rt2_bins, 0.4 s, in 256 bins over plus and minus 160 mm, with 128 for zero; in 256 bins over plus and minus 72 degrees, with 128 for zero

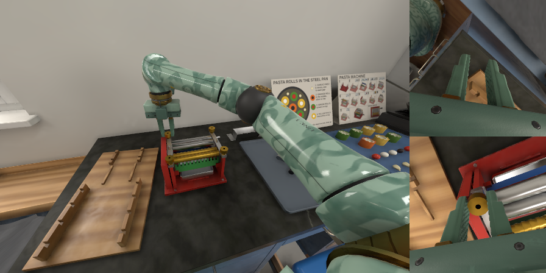R 602 -135 1070, 0 0 -100, -40 -92 0, 23. L 388 342 1060, 0 1 -100, 97 26 0, 22. Base. Head -29 34. Camera 161 -44 1347, 72 -41 -57, -49 -87 0

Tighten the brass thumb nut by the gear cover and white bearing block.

0 128 128 128 127 128 43 224 128 128 128 128 128 128 205 128 128 128 128 128
